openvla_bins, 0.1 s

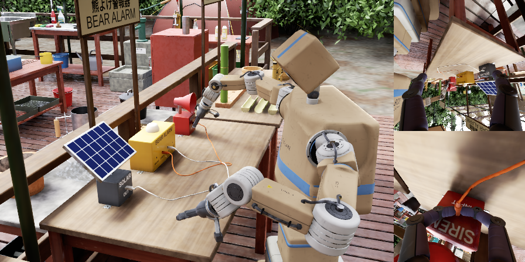R -12 -35 2242, -36 62 69, -28 64 -72, 6, tips 0 -14 129, 0 9 131. L 25 234 1215, -17 32 93, -97 9 -21, 126, tips 0 75 146, 0 -74 147. Base. Camera 811, -1 -93 -35

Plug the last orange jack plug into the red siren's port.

127 128 128 128 128 128 0 128 128 128 128 128 128 128 128 128 128 128 128 255 128 128 128 128 128 128 128 128 128
